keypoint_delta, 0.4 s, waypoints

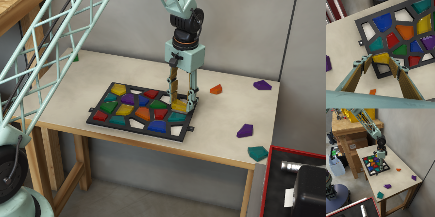R 92 1028 1421, -1 100 1, -74 -1 67, 67. Camera 1935, 1 60 80, 100 -2 0

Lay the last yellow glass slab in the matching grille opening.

R499502500492499509512500491
